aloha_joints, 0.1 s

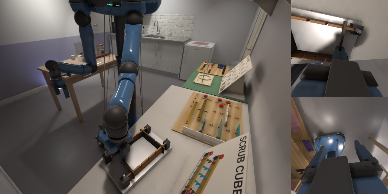R joints 4 -4 119 0 -115 -4, 396 -237 880, 0 0 -100, 0 -100 0, 94. L joints 24 48 42 0 -90 45, 641 461 892, 0 0 -100, 93 -36 0, 5. Torso joints 701. Base. Camera 902 692 1400, -77 -37 -53, -44 90 1
[0.413, 0.840, 0.737, 0.000, -1.578, 0.793, 0.05, 0.068, -0.068, 2.081, 0.000, -2.010, -0.068, 1.00, 0.701, 0.000, 0.000, 0.000]

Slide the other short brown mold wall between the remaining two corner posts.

[0.412, 0.845, 0.710, 0.000, -1.556, 0.793, 0.00, 0.068, -0.068, 2.081, 0.000, -2.010, -0.069, 1.00, 0.701, 0.000, 0.000, 0.000]
